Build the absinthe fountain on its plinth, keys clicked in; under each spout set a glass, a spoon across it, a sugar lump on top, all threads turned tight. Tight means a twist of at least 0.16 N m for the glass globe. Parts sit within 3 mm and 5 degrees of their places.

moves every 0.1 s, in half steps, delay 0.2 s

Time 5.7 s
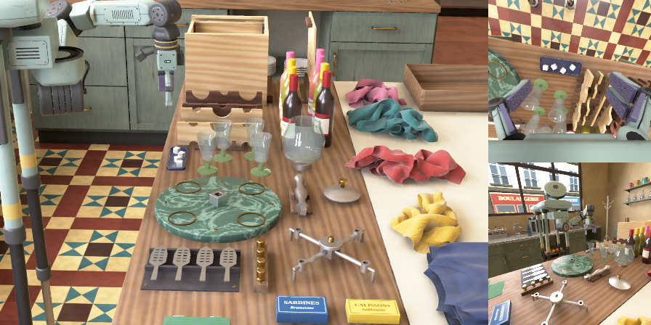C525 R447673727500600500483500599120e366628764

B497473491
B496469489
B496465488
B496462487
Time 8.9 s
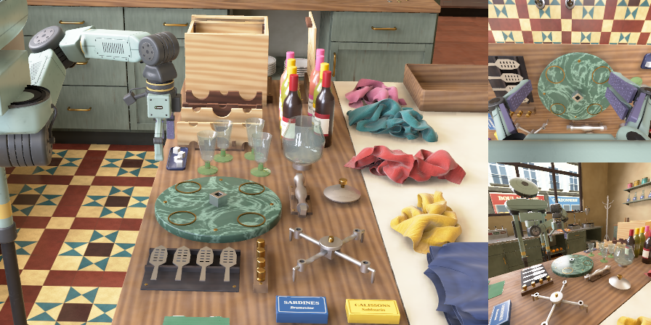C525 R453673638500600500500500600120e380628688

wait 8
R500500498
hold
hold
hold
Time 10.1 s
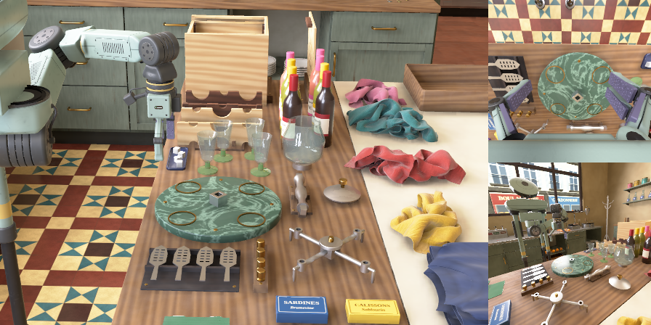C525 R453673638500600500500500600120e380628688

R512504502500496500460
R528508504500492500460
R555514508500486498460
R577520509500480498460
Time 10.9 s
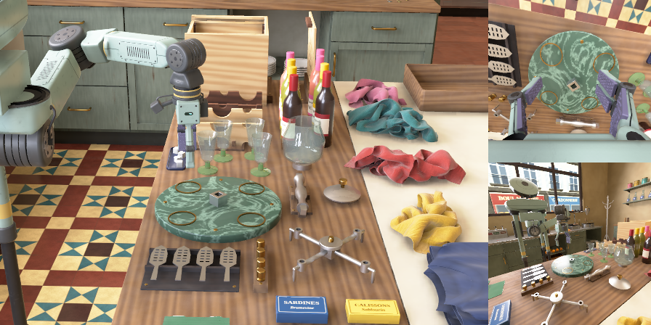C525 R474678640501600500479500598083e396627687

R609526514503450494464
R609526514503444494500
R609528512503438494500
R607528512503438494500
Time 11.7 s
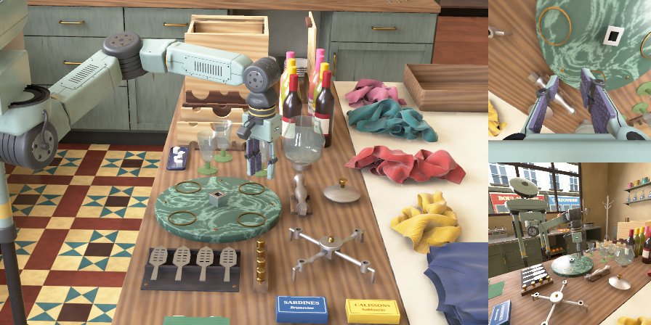C525 R519690646504600507415499552038e432628673

R585538510511440494500
R568536508511446496500
R540528506508460497500
R516518502505474497500
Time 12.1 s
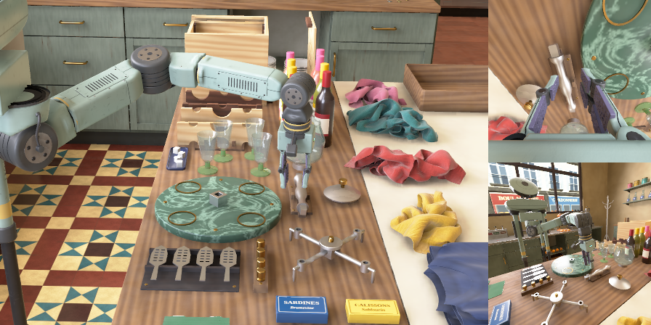C525 R537698648501599515401499512038e448633660

R504508503
R502502500500496498500
hold
hold
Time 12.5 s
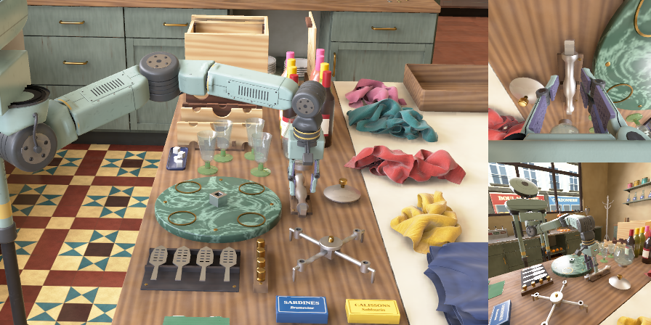C525 R539700648500598517400500500038e451634658

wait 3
R498508500
R498520498
R498536498
R500542498
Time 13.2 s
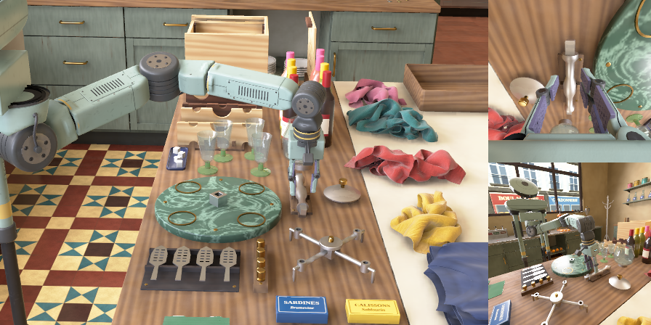C525 R539701648500598517400500500038e451635658

R500538500
R498528500
hold
R500504500
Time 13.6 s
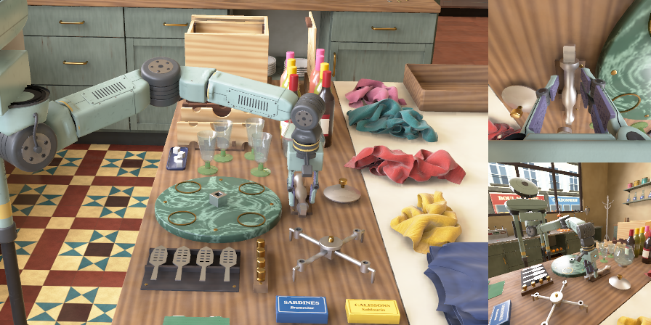C525 R539709648500598517400500500038e451639659

hold
R500500500500500502462
hold
R500500498
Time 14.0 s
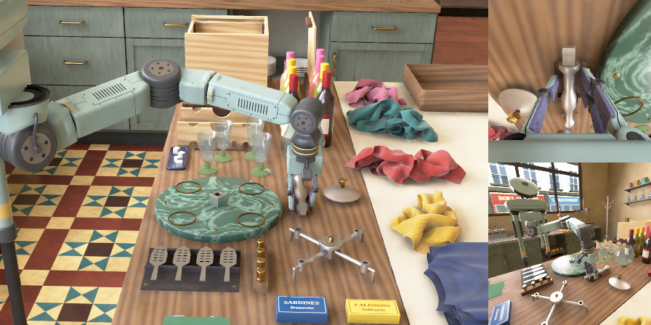C525 R539710648500598517400500500038e451639659

hold
hold
hold
hold
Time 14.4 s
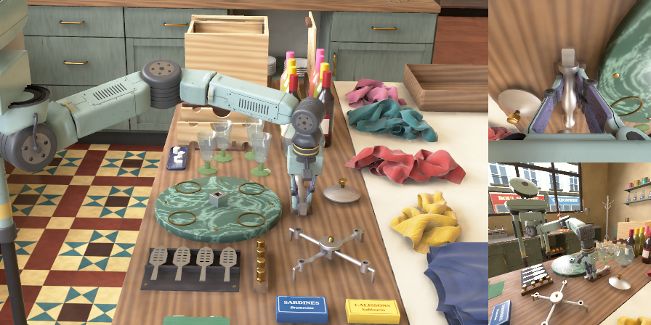C525 R539710648500598517400500500020e452639658

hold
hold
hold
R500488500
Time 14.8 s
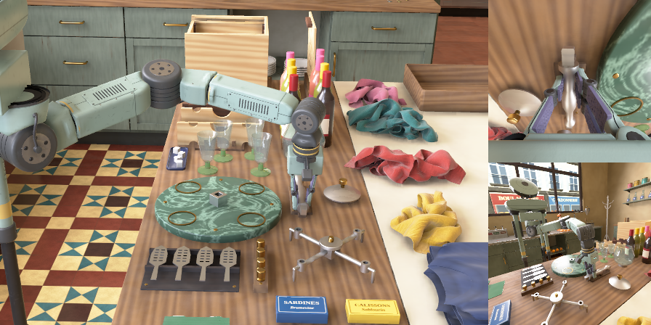C525 R539710648500598517400500500019e452639658

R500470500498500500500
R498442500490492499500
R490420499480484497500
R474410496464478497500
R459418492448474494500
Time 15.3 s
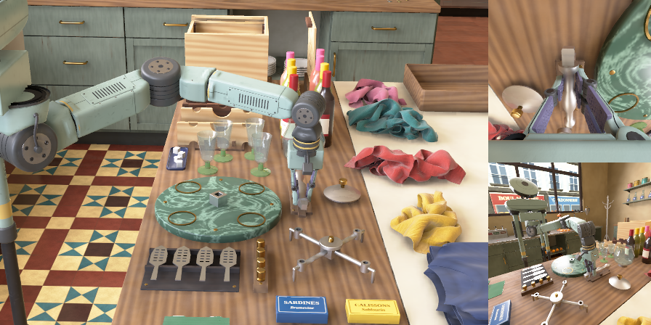C525 R538703648500599512400500496020e449636660

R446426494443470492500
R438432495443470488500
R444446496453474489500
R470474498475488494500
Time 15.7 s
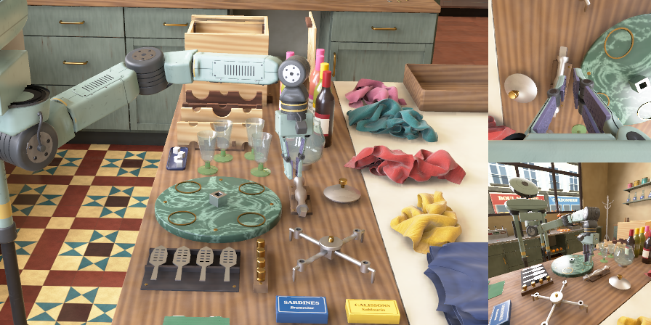C525 R529685646506597478403501477004e433635674

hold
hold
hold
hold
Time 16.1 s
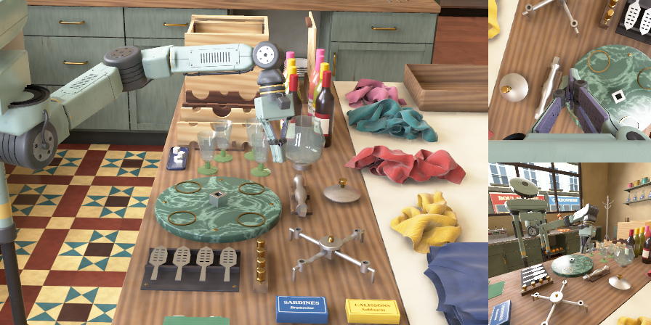C525 R524680646513592463405501469000e427637679

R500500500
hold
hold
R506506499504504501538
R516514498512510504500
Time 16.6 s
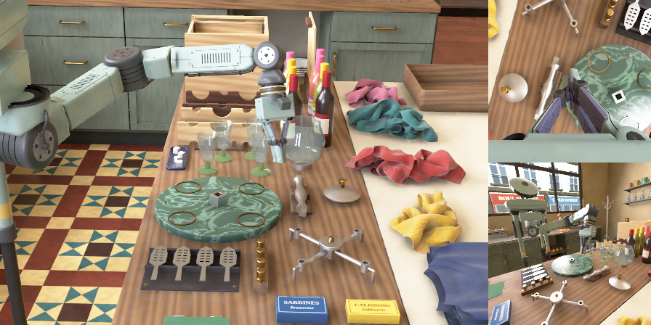C525 R524680646513592463405501469000e427637679

R531530496523516505500
R543542494533522507500
R549554497541528508500
R549560499547532507500
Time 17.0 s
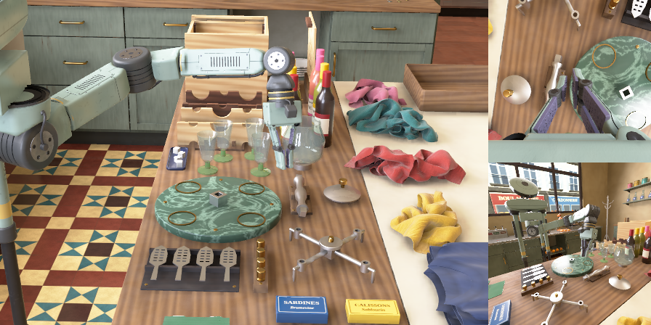C525 R529686646506597476402501479017e436635672

R538556504548528505500
R526548504544522502500
R514534504532512501500
R506520501520504499500
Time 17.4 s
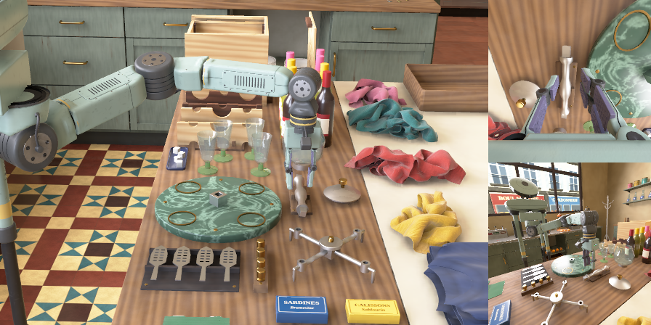C525 R538697646499600508400500500038e449635660

R502508502510500497500
R500502500504500499500
hold
hold
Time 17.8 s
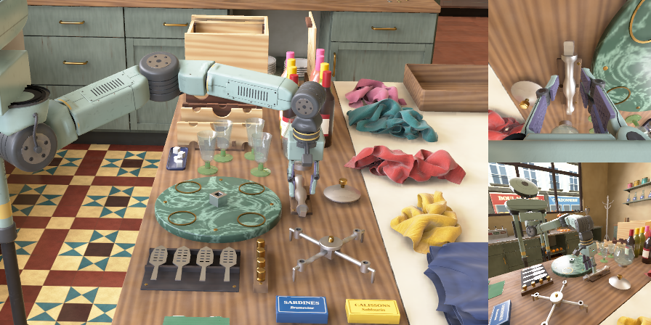C525 R538700646500599517400500501038e451634658

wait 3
R500510500
R500520500
R500534500
R500544500
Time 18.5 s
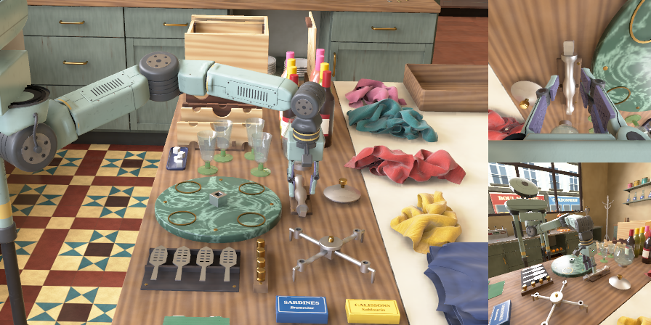C525 R538701646500599517400500501038e451635658

R500542500
R500528500
R500512500
hold
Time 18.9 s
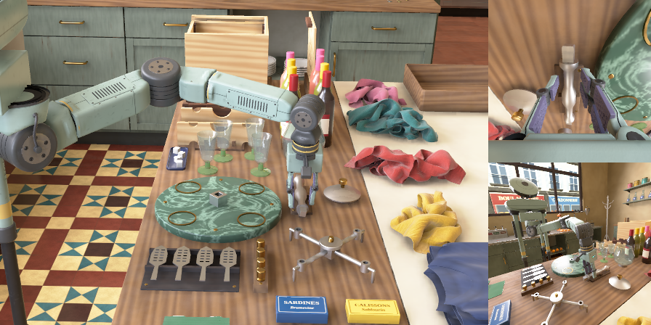C525 R538709646500598517400500501038e451639659

hold
R500500500500500500462
hold
hold
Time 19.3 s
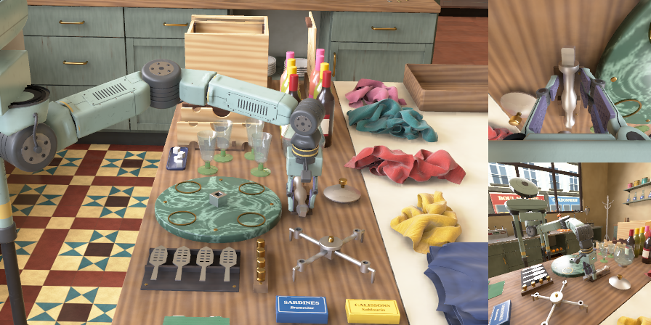C525 R538710646500598517400500501037e451639659

hold
hold
hold
hold
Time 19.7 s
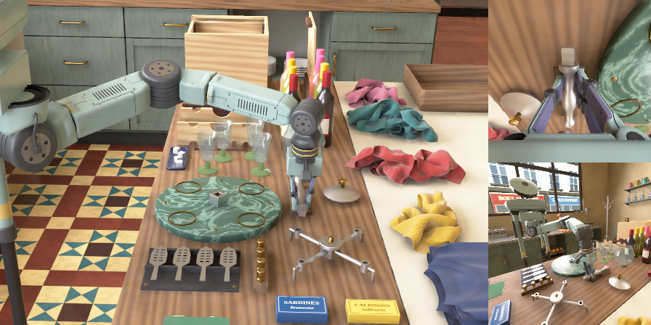C525 R538710646500598517400500501020e451639659

hold
hold
hold
R500486500
R500470500498498500500
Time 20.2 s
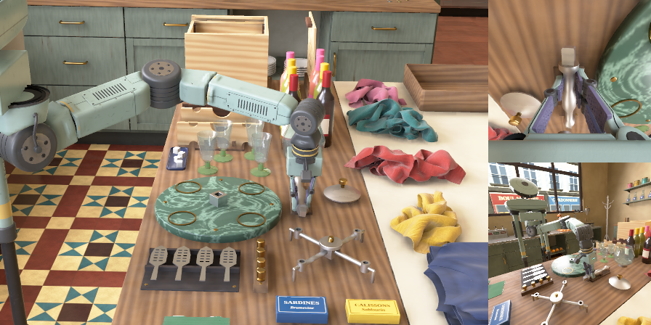C525 R538710646500598517400500501019e451639659

R498442500490490499500
R492422497480480499500
R481412495464472497500
R466414495453470493500
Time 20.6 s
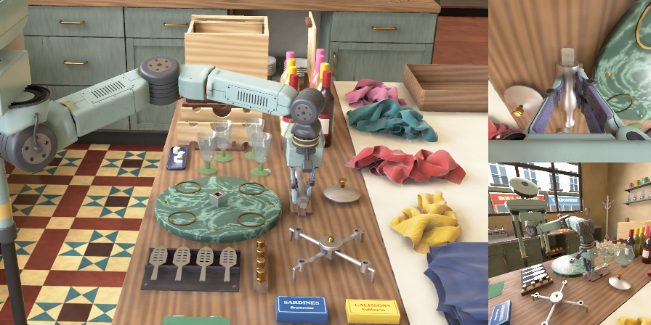C525 R538700646500600509400500494019e449636660

R450414499445468490500
R438420497445468486500
R430428498446466484500
R425434499448468480500
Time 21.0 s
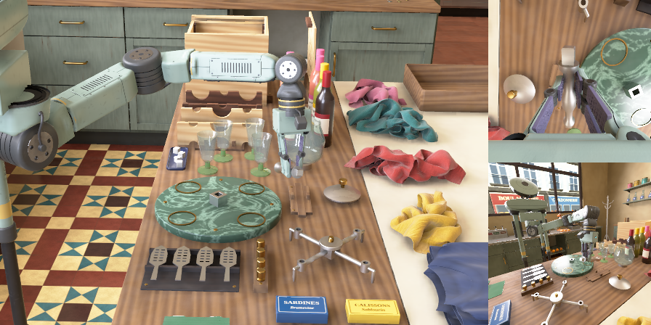C525 R528683645509596473404501471019e433635674

R419440502449466476500
R417444504449464474500
R417452504451466473500
R419462504454468469500
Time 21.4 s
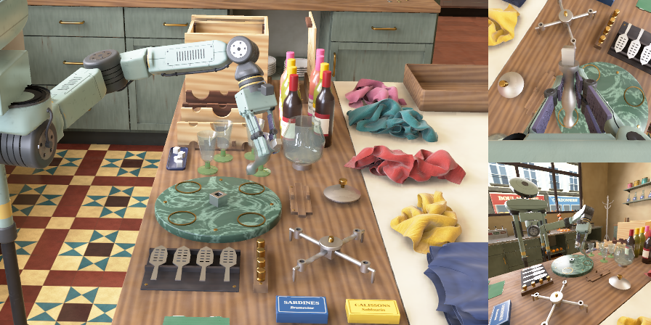C525 R512671645535577446415501447019e403644689

R419472504455470463500e344614503
R422482505455472461500e347628482
R425494503459472460500
R433504500467474463500
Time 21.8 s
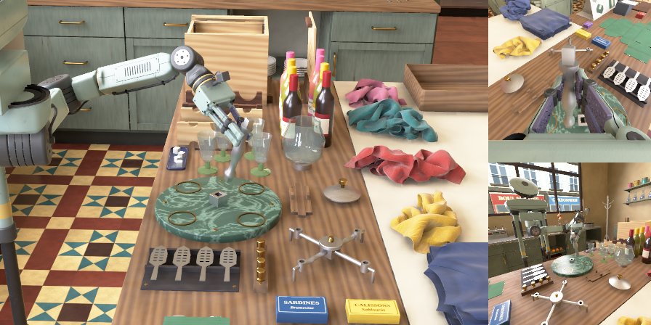C525 R496665646564544437430501429019e371667691

R450504499478480472500
R468504499486488484500
R486502500495496493500
R496502499498498498500
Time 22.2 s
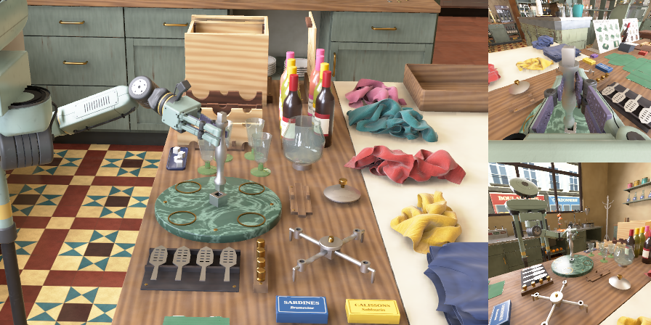C525 R485666646580519443442501419019e352688680

hold
hold
hold
hold
hold
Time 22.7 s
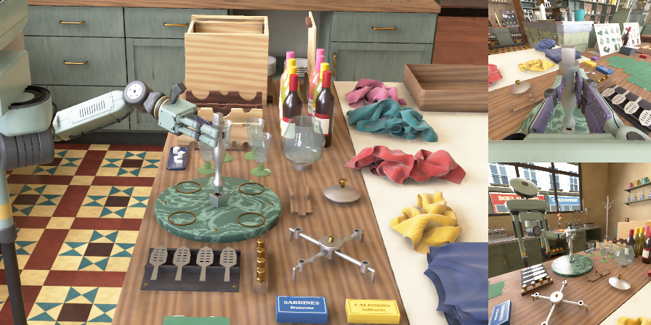C525 R484666646580518443442501418019e351689679

R498504502
R497512504498500500500
R498516502
R500514500
R500508500
R500504500
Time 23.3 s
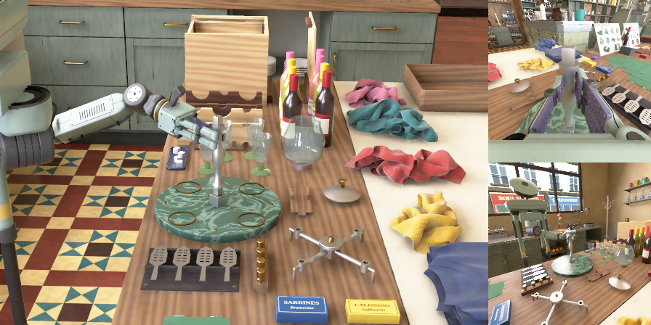C525 R484669647581517443442500418019e350692678

hold
hold
R498506500
R498514500
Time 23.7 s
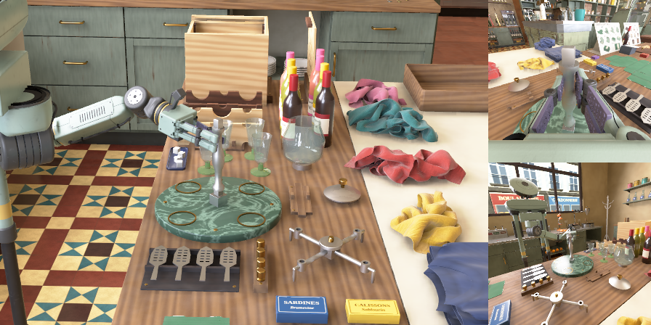C525 R484670647580517443442500418019e350692678

R500518500
R500516500
R500510500
hold
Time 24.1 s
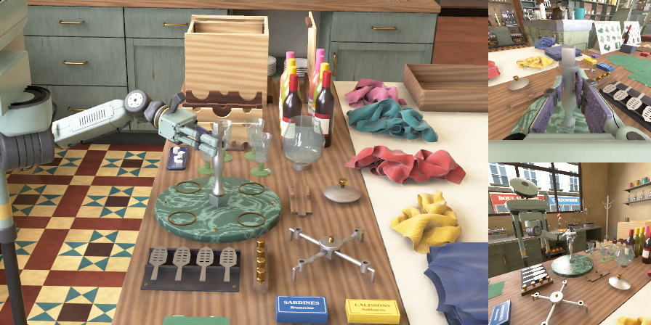C525 R484673647580517443442500418019e350694676

hold
R500502500500500500518
hold
hold
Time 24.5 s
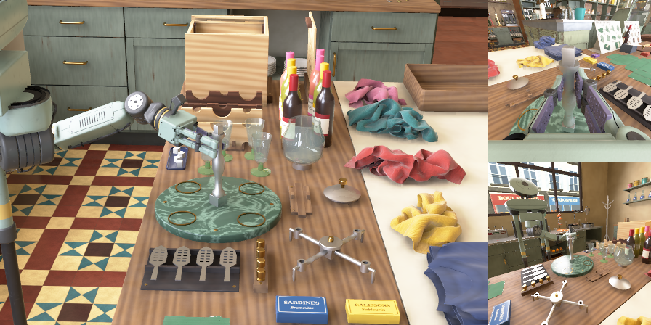C525 R484674647581517443442500418020e350694676

hold
hold
hold
hold
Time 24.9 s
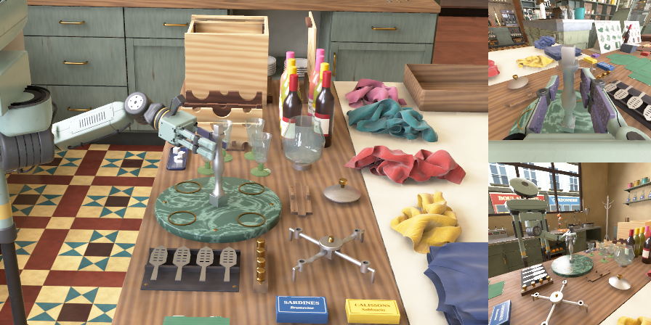C525 R484674647581517443442500418037e350695676

hold
hold
hold
R500500502
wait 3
Re505512495
Re514532486
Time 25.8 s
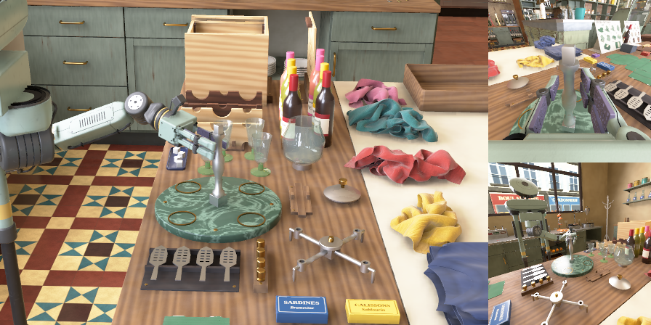C525 R484674647581517443442500418037e350695676

Re523548479
Re528550478
Re530552476
R495498503e523542479
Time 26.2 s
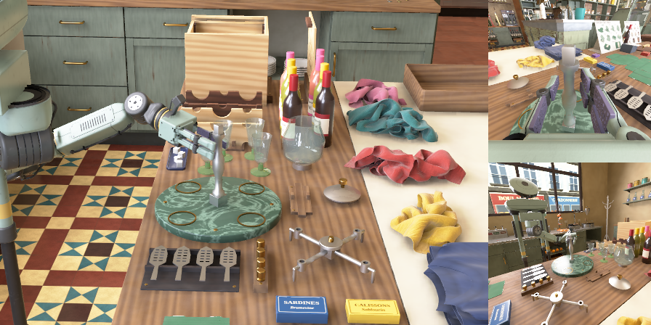C525 R484674647581517443442500418037e354703672

R486496510
R469494518502504502500
R450494527507508507500e484494498
R437500517512512514500e493502493
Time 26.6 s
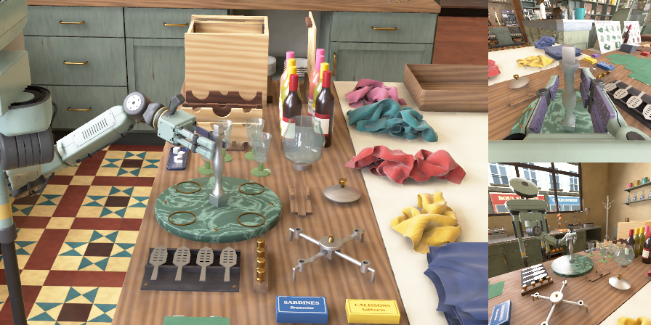C525 R482674648580517443442500418037e355708669

R431512488515514520500e499512490
R438524455519514523528e508518487
R461530423519512523500e510506499
R490530404521510525500e513480522
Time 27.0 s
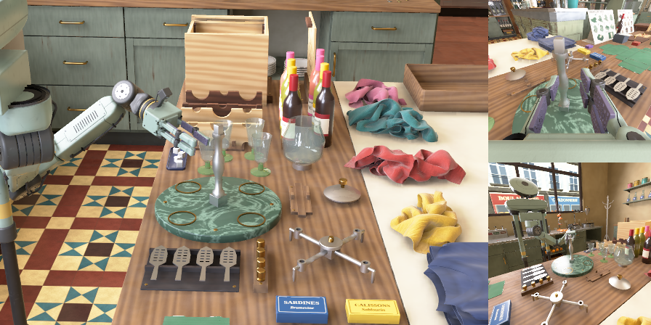C525 R469675649573531439436501423037e354711667

R515526395523506526500
R539518403523504526500
R558514407525504526500
R575510418526502526500
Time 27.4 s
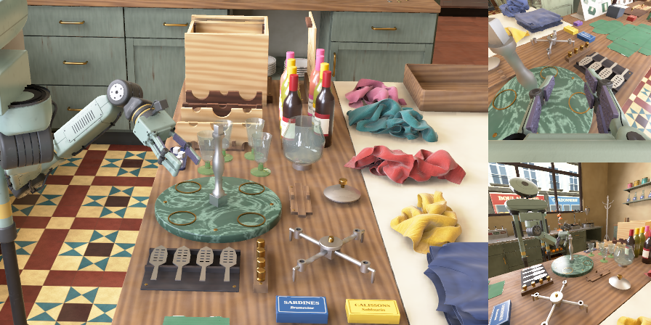C525 R468680630562552442432500427062e361702676

R585504430526502526500
R592500439525502526500
R597500445525500526500
R600500452525500524500
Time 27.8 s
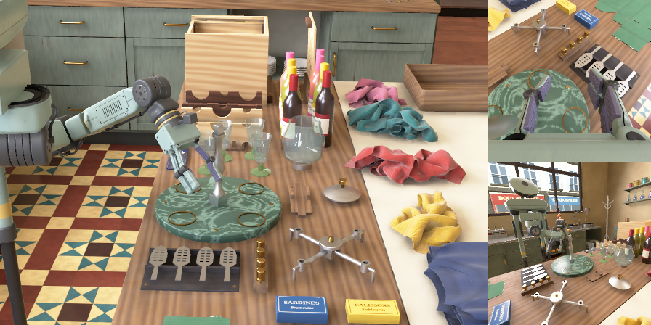C525 R484682613549573452430500429065e393676689

R603500457525500524500
R603502461525500524500
R606506463525500524500
R608508467523500522500
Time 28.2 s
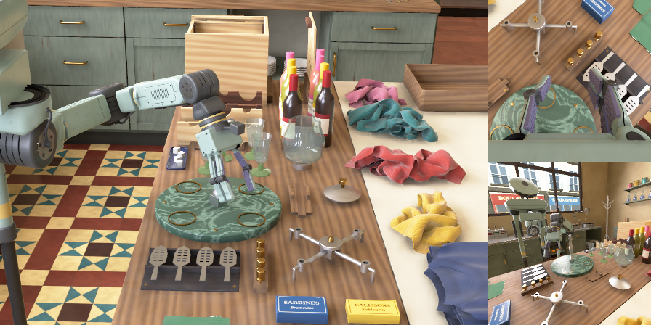C525 R504682604533588467430500429065e426655681

R606512469523500522500
R606518469523500520500
R608524469521500519500
R601528470520500517500
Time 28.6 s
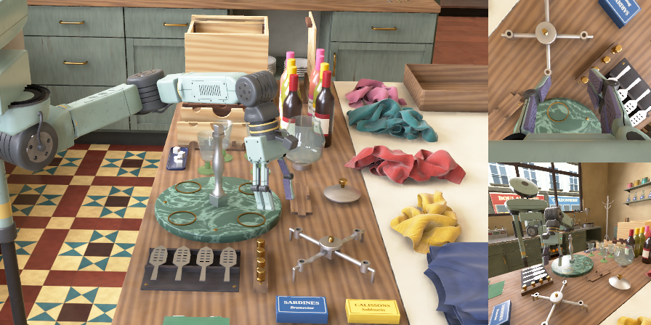C525 R526684597517597482429499429065e450644661

R593534471518500515500
R572534476516500513500
R549530485513500510500
R525520494507502505500
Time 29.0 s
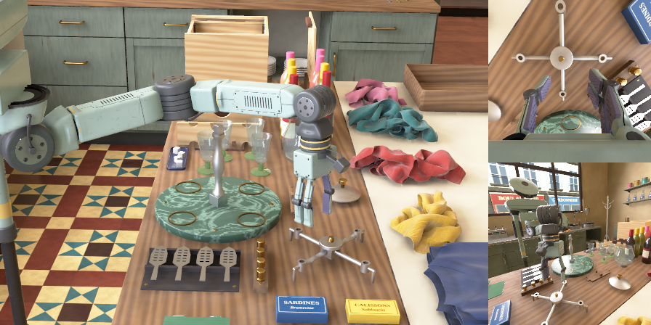C525 R546691591503600495429499430065e467642633

hold
R504502501
hold
hold
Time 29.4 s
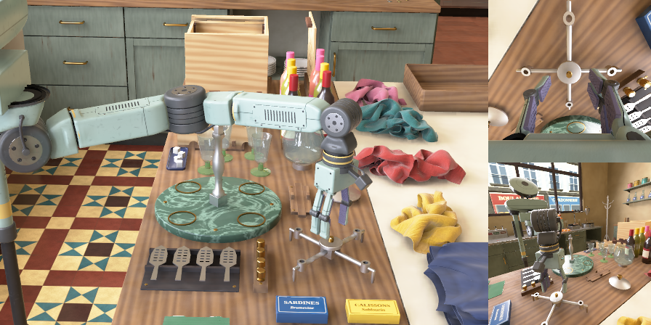C525 R550694589499600500428499430065e469643626

hold
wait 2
R500510500
R500520500500498498500
R500536500
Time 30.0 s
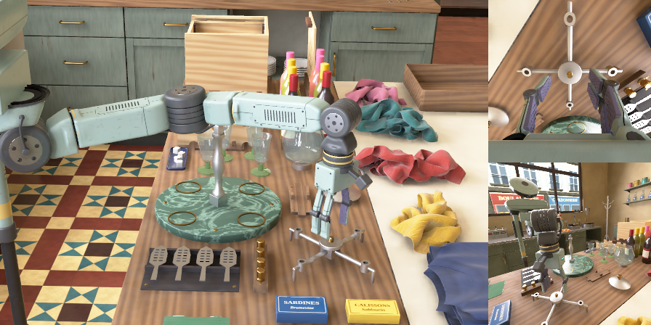C525 R551694589500600500428500430065e469643626

R500544500
R500540498
R500528498
R500512500
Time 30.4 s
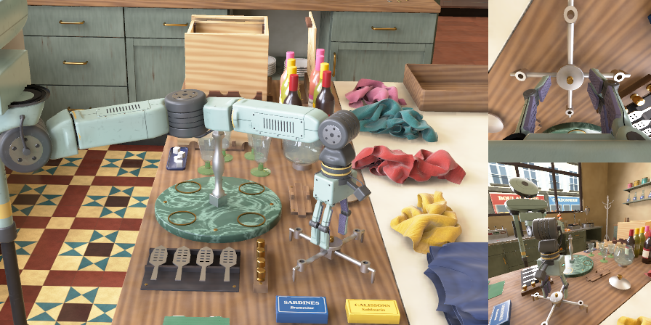C525 R551702589501600500429500430066e469647628

hold
hold
R500500500500500500473
hold
hold
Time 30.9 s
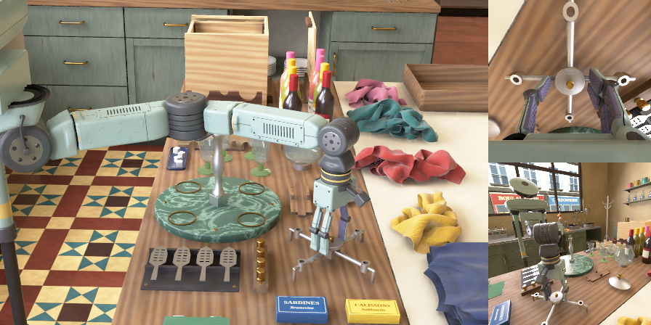C525 R551704589501600500429500430065e469648628

hold
hold
hold
hold
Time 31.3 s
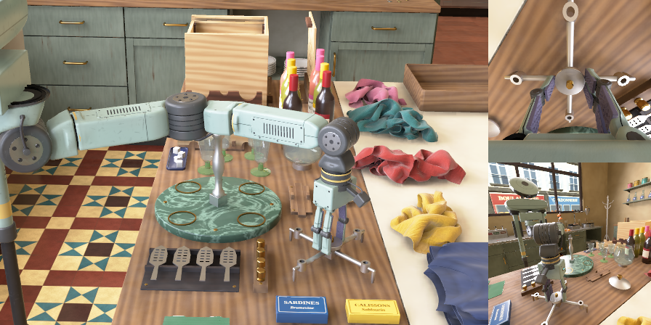C525 R551704589501600500429500430051e469648628

hold
hold
hold
R500486500
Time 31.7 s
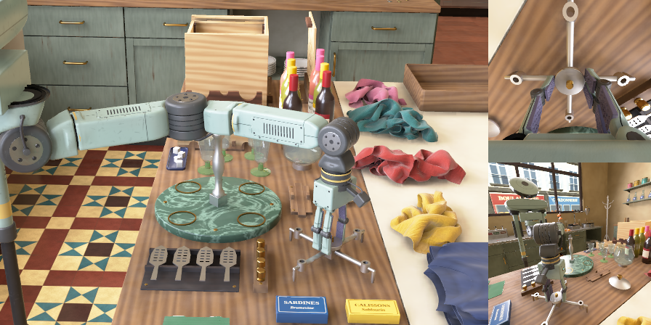C525 R551704589501600500429500430050e469648628

R498468502500504500500
R489436506500516500500
R478410515500528500500
R461400529500542500500
R448404541500550500500e469462562
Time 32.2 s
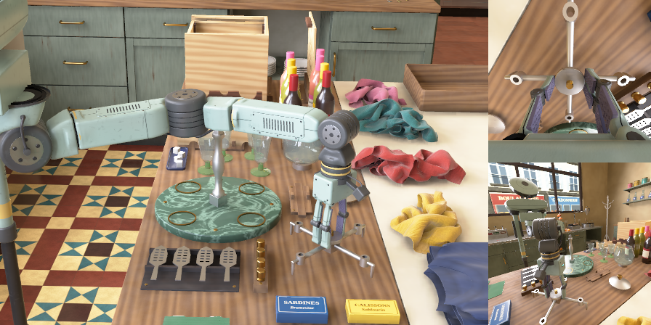C525 R549696590501600500424501435050e468642630

R438414548500552502500
R434416551500554502500
R429418554500552502500e448446567
R429422554500548502500e442444562
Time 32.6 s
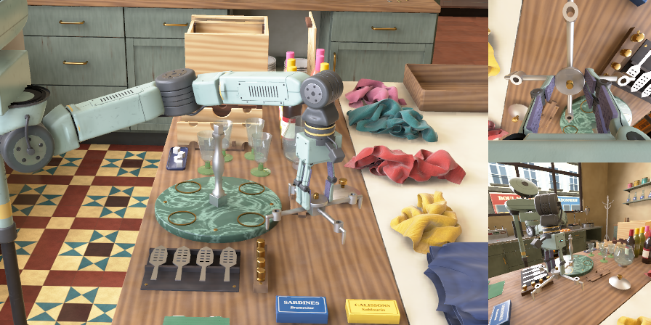C525 R538677598501600500406501466050e460635644

R427422558500548502500
R427426556500546502500
R427428560500544502500
R426432562500542500500
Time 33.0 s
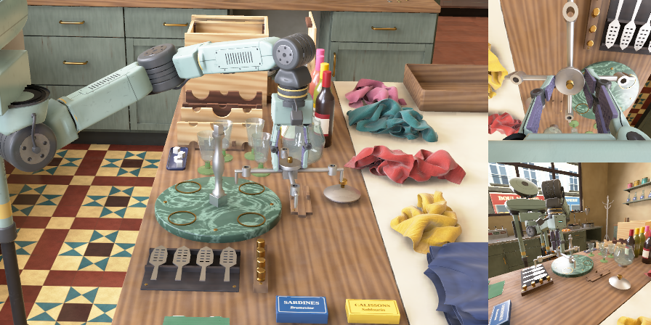C525 R523661610501600500400501502050e448625657

R424440566500542500500e424464551
R419450569500544502500e418466551
R416462575500546502500e418484553
R420478577500546502500e412488550
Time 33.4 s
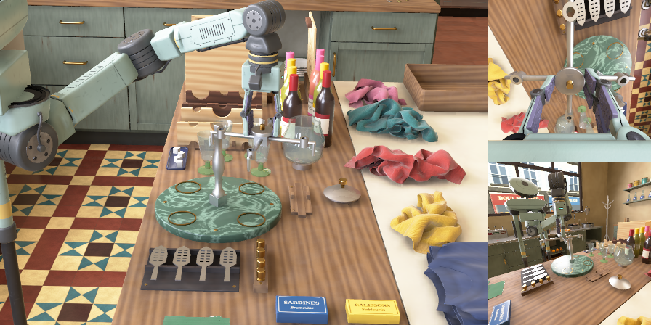C525 R507648623501600500405501533050e433619669

R426498580500544502500e414500548
R434510575500542502500e419506541
R453518558500532502500e433500529
R475514535500518502500e459496514
